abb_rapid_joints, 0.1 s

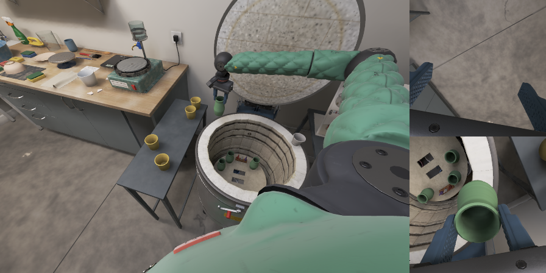R joints 78 70 -90 107 -98 80 -78, 708 -473 718, 1 0 -100, 91 42 1, 51. L joints 150 87 -129 102 97 -109 15, 592 693 1052, 0 0 -100, 0 100 0, 110. Torso joints 802. Base. Head -30 50. Camera 128 -37 1266, 55 -32 -77, -50 -87 0
T_ROB_R: MoveAbsJ [78.4,70.4,-90.2,106.7,-97.6,79.9,-78.0], vmax, fine, tool0;
T_ROB_R: g_MoveTo 51.2;
T_ROB_L: MoveAbsJ [149.6,87.2,-129.3,102.4,97.0,-108.9,15.4], vmax, fine, tool0;
T_ROB_L: g_MoveTo 110.0;
Set_torso [801.8];
Set_base [0.0,0.0,0.0];
Set_head [-30.0,50.0];

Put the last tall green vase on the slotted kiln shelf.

T_ROB_R: MoveAbsJ [77.0,76.3,-89.8,112.4,-98.0,79.2,-78.1], vmax, fine, tool0;
T_ROB_R: g_MoveTo 45.5;
T_ROB_L: MoveAbsJ [149.5,87.1,-129.3,102.3,97.0,-108.8,15.4], vmax, fine, tool0;
